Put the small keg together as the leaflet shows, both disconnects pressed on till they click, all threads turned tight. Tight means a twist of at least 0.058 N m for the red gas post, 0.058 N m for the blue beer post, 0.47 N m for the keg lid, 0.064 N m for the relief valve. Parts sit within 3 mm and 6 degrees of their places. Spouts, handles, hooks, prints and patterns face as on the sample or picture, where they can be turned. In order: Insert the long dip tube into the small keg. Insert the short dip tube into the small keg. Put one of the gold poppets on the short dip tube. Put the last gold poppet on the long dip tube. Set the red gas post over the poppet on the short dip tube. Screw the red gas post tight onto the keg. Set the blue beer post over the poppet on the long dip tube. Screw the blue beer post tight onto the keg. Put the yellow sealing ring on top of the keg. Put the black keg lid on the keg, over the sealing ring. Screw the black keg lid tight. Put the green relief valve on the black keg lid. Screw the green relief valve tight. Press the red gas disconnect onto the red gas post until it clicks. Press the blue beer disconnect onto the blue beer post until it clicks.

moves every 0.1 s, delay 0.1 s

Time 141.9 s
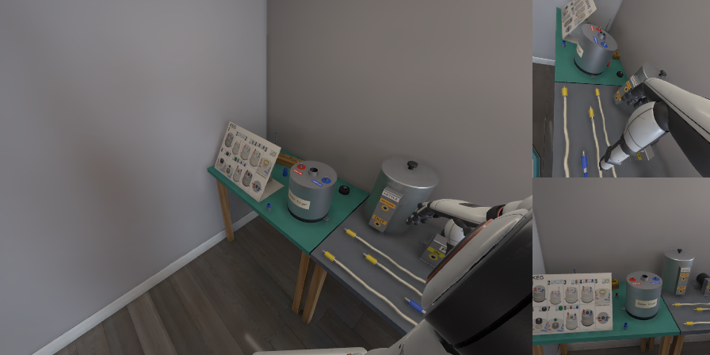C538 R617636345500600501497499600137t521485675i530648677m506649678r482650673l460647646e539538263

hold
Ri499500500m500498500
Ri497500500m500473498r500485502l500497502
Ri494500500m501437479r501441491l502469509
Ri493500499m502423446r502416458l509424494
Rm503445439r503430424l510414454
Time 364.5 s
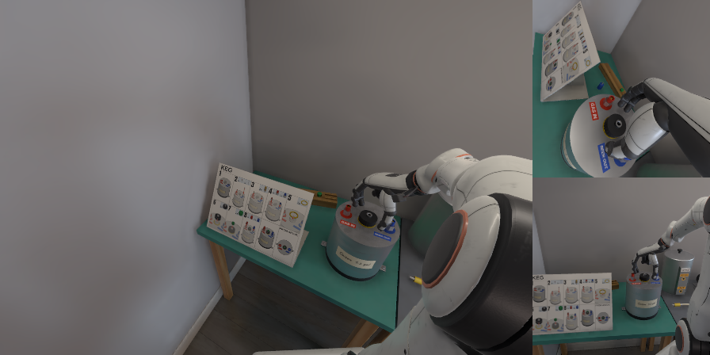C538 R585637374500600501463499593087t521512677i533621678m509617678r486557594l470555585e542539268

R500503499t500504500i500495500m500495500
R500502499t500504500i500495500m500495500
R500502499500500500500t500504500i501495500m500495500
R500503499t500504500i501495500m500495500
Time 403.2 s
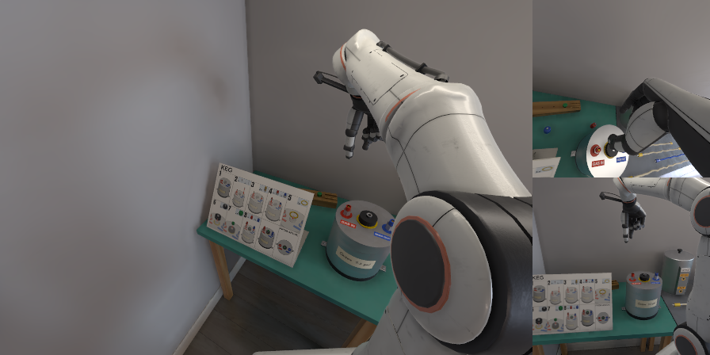C538 R567587400501600499580500560033t521529677i521604678m509562605r486557593l469555585e537540278

R487501552501494501500t500503500i500496500
R493501553501495501500t500502499i500495499
R500502552502495501500t501509498i501489498m500500497r500500498l501501497
R505503551502495500500t500501500i500498500m500501500r500500501l501500500
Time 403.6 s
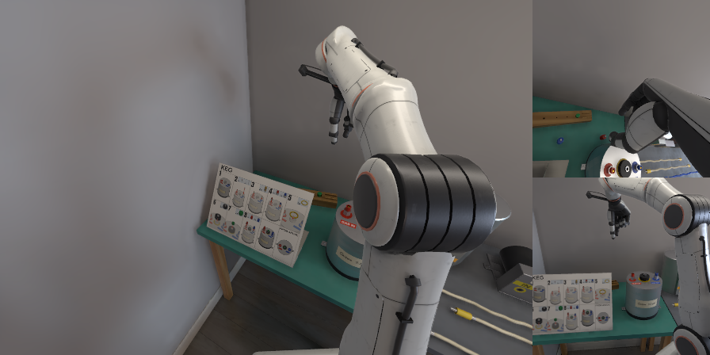C538 R562587423500600498575501566025t521534676i522598678m509562605r486557593l469555585e538548300

R509509550502495500500t500505499i500495499m500500499r500500499l501500499
R509520546502494500500t499497501i499505501m500500502r500500501l500500501
R509532538502494501500t500498501l500500501
R508541529502495500500
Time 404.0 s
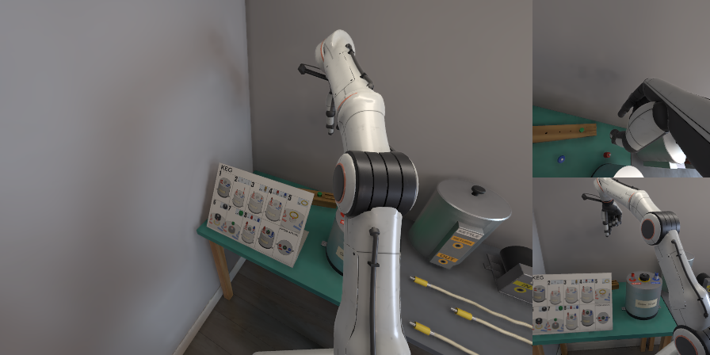C538 R565593443500600499569501573021t521537676i522595678m509562605r486557593l470555584e541561320

R506547521502495500500
R503551514502495500500
R503553508502495500500
R502554503502495500500
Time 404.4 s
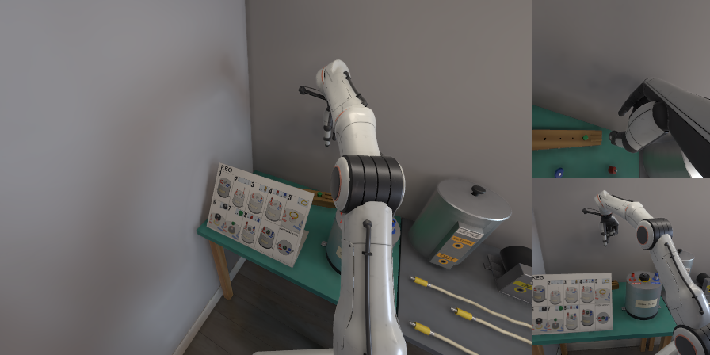C538 R566614452500600499563501578024t521534677i521598678m509562605r486557594l470555585e542563321

R501553500502495500500
R500554499501495501500
R500554499501495501500
R501555498501495500500
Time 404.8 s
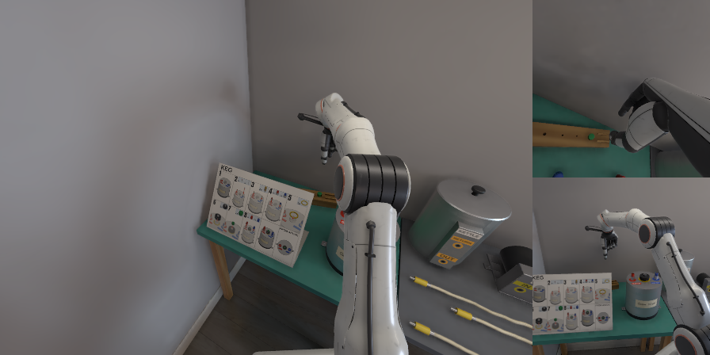C538 R567634453500600499557501582024t521534677i521598678m509562605r486557594l470555585e543562321

R501554498501495500500
R501555498501495500500
R500553498501495500500
R500549498501495500500
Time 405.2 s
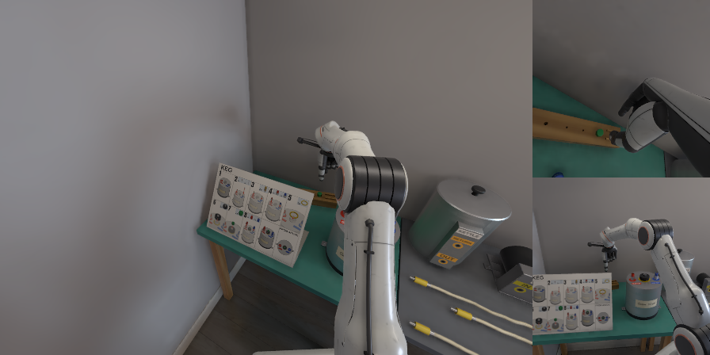C538 R567660453500600500549500587024t521534677i521598678m509562605r486557594l470555585e544566325

R501540498501496501500
R501531497501498501500
R500519498501499500500
R499508498
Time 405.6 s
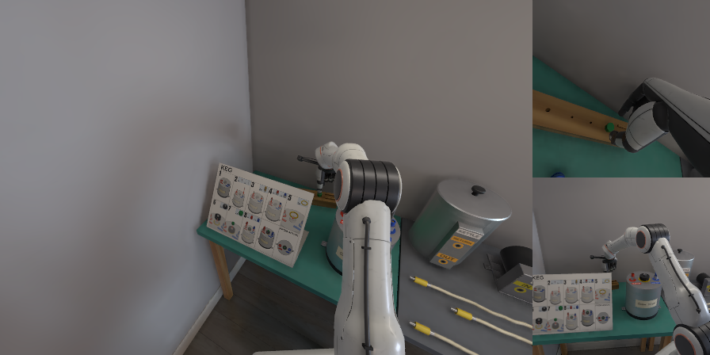C538 R567676453500600500545500589024t521534677i521598678m509562605r486557594l470555585e545570328

R500501499
R500499499
hold
hold
hold
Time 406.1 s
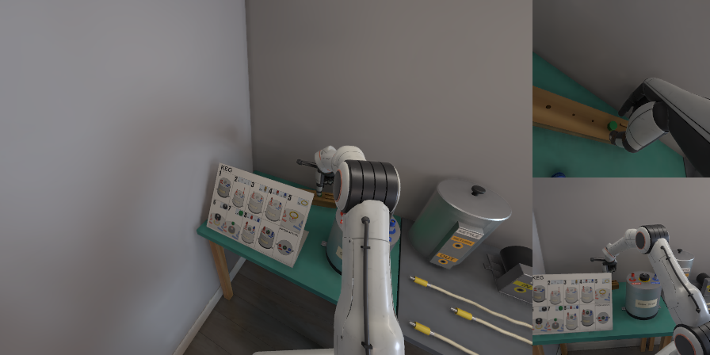C538 R567678453500600501545500590024t521534677i521598678m509562605r486557594l470555585e545570328

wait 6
R500506499
R500513499
R500515499
R500511500
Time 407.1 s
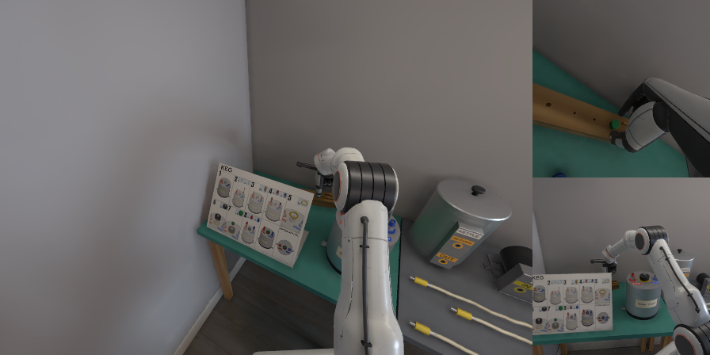C538 R567682453500600500545500590024t521534677i521598678m509562605r486557594l470555585e546572329

hold
R500501499
hold
hold
hold
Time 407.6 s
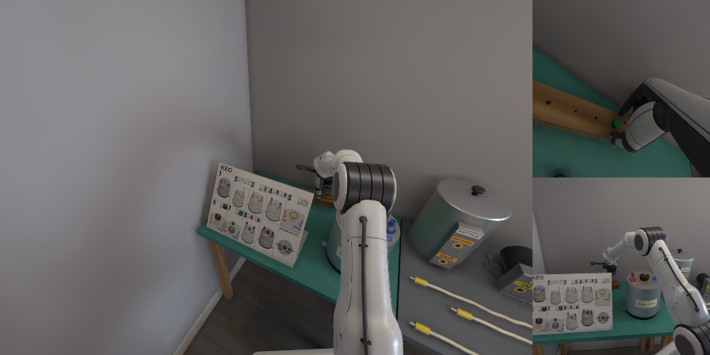C538 R567684453500600501545500590024t521534677i521598678m509562605r486557594l470555585e546572330

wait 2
Rt500507500i500494500
hold
Rt500506500i500494500
Rt500505500i500494500
Rt500504500i500494500
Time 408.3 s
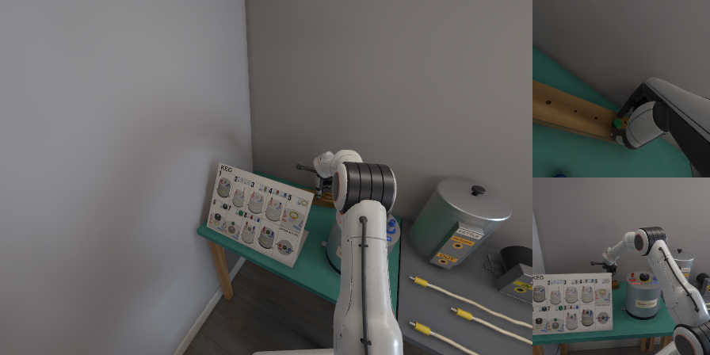C538 R567684453500600501545500590014t522542677i522591679m509562605r486557594l470555585e546572330

Rt500505500i501493500
Rt500505500i501493500
Rt500503499i500496499
R500499499t500507497i500493497m500500497r500500498l500501498
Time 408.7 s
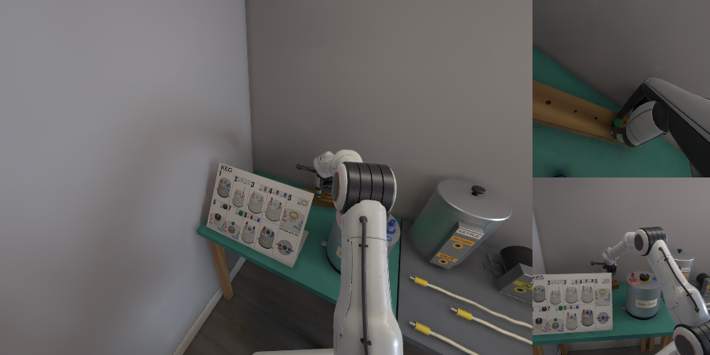C538 R567684453500600501545500590009t522544677i522586679m509562605r486557594l470555585e546572330

Rt501511496i502489496m500499495r500500496l501500496
Rt501512496m500500495r500500496l501501496
Rt501512497i502489497m500500495r500500496l501501496
Rm500500495r500500496l501501496
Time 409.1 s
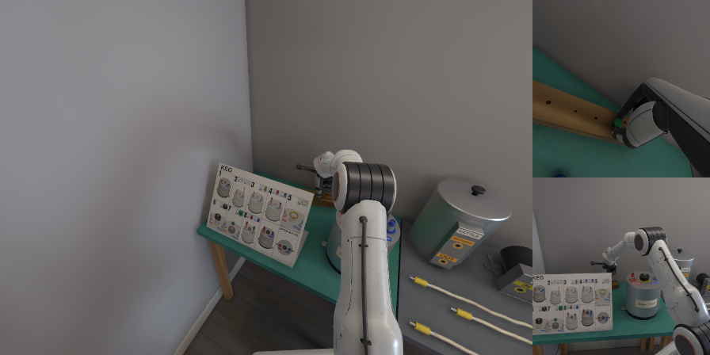C538 R567684453500600501545500589007t522545676i523586678m509562600r486557589l470556580e546572330

Rm500500496r500500496
Rm500500496r500501496l500501497
R500491499m500500496r500501496l500501497
R500477499
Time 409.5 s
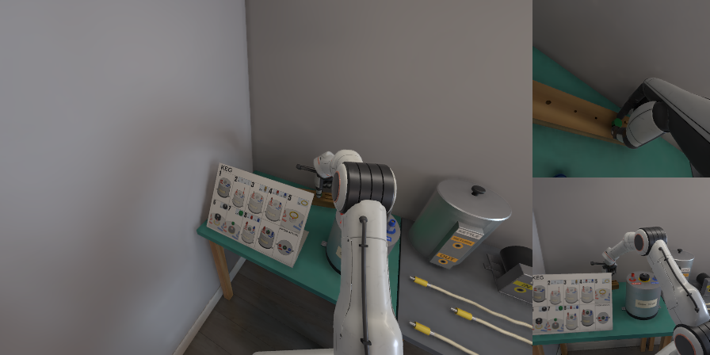C538 R567683453500600501545500589008t522546676i523586678m509562594r486558584l470558576e546572329

R501462497m500500496r499501497l500501497
R502453494
R503450488500501500500m500501497r499502498l500501498
R504450481499503500500
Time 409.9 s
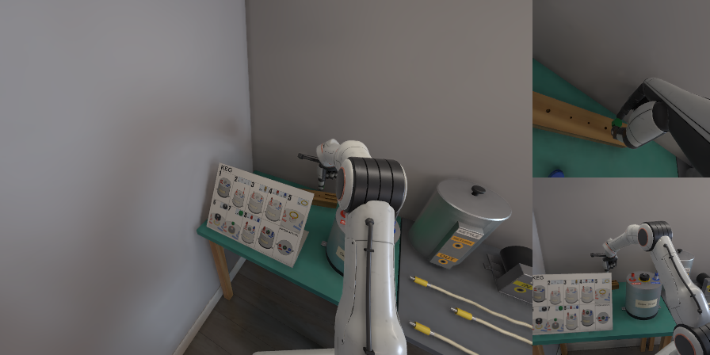C538 R567664451500600501545499589008t522546676i523586678m509562590r486559581l469559573e545564322

R506453473499506501500
R508458467499508501500m500501499r500502499
R510465461499509500500
R511470456499510500500
